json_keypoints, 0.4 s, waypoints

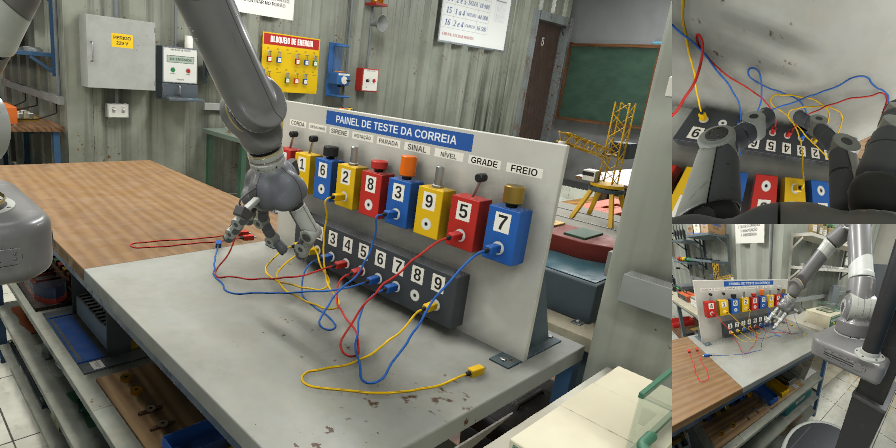R 563 -67 153, 40 9 -91, -27 96 -2, 24, tips 0 -24 176, 30 125 157, 0 23 178, -30 124 157. Base. Camera -18 -828 467, 65 71 -27, 75 -65 9
{"arm": {"points": [515.4, -77.6, 262.3, 568.9, -87.8, 153.2, 557.1, -46.0, 152.1], "thumb": [0.0, -24.3, 176.3], "index": [30.3, 125.0, 156.8], "middle": [0.0, 22.6, 178.2], "ring": [-30.3, 124.4, 156.7]}, "base": [0.0, 0.0, 0.000]}

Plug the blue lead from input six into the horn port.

{"arm": {"points": [493.9, 12.6, 283.4, 542.7, 6.0, 171.9, 523.8, 45.0, 169.8], "thumb": [0.0, -24.1, 176.4], "index": [30.3, 125.7, 156.7], "middle": [0.0, 22.2, 178.0], "ring": [-30.3, 124.4, 156.6]}, "base": [0.1, 0.0, 0.000]}
